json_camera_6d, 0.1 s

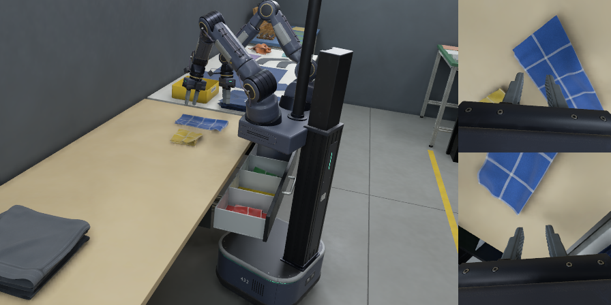R -15 -269 2299, -2 97 25, -36 -24 90, 34. L -195 -254 2232, -24 92 31, 80 0 61, 34. Base. Camera 1633, 8 -90 -42
{"right": {"position": [-0.015, -0.269, 2.299], "rotation": [-0.931, 0.073, -0.357, -0.364, -0.235, 0.901], "gripper": 0.034}, "left": {"position": [-0.195, -0.254, 2.232], "rotation": [-0.557, -0.391, 0.733, 0.795, 0.001, 0.606], "gripper": 0.034}, "base": [0.000, 0.000, 0.000]}

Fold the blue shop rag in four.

{"right": {"position": [-0.023, -0.272, 2.300], "rotation": [-0.891, 0.100, -0.442, -0.453, -0.247, 0.857], "gripper": 0.037}, "left": {"position": [-0.191, -0.252, 2.222], "rotation": [-0.475, -0.417, 0.775, 0.853, -0.001, 0.522], "gripper": 0.037}, "base": [0.000, 0.000, 0.000]}
